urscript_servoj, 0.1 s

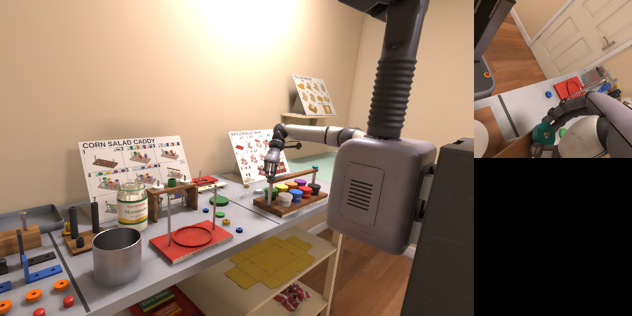R joints 94 54 83 65 -49 -92 -97, 510 -252 1004, 0 1 -100, -31 95 1, 22, tips 13 21 104, 20 56 105, 5 56 104, -8 34 54. Torso joints 807. Base. Camera -129 590 1317, 69 -69 -23, -69 -72 6
servoj([1.6422, 0.9384, 1.4531, 1.1363, -0.8621, -1.6090, -1.6884])
rq_move(184)
set_thumb([0.013, 0.021, 0.104])
set_index([0.020, 0.056, 0.105])
set_middle([0.005, 0.056, 0.104])
set_ring([-0.008, 0.034, 0.054])
set_torso([0.807])
set_base([0.000, 0.000, 0.0000])

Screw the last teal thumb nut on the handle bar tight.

servoj([1.6468, 1.1060, 1.4626, 1.3738, -0.9114, -1.3135, -1.2822])
rq_move(236)
set_thumb([0.016, 0.052, 0.091])
set_index([0.018, 0.041, 0.100])
set_middle([0.004, 0.042, 0.098])
set_ring([-0.008, 0.034, 0.052])
set_torso([0.808])
set_base([0.000, 0.000, 0.0001])
